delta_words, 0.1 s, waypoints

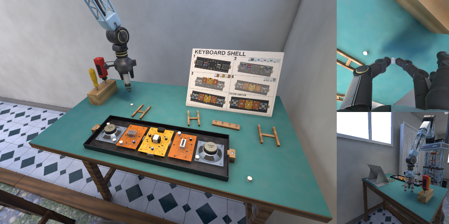R -248 450 859, 0 100 1, -24 -1 97, 11, tips 0 -17 176, 30 115 164, 0 17 178, -30 118 163. Base. Camera 523, -2 60 80, 100 4 0

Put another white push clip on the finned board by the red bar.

R right 17 up 20 near 43 tipnear 1 close 4t500502499i500501500m500497500r500499500 B501500500
